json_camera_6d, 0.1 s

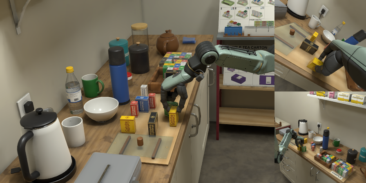R 142 66 1477, 5 90 44, -96 -7 26, 11, tips 19 34 148, 21 75 150, 8 53 86, -13 49 76. Camera 776, -9 -90 -42
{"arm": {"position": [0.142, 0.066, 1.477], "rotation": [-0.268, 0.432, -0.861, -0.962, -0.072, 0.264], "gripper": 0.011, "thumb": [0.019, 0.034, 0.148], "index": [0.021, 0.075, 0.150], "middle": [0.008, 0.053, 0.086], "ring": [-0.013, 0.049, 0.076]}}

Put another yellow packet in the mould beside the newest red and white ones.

{"arm": {"position": [0.142, 0.061, 1.475], "rotation": [-0.268, 0.432, -0.861, -0.962, -0.072, 0.264], "gripper": 0.000, "thumb": [0.020, 0.043, 0.147], "index": [0.022, 0.068, 0.148], "middle": [0.008, 0.053, 0.083], "ring": [-0.013, 0.049, 0.074]}}
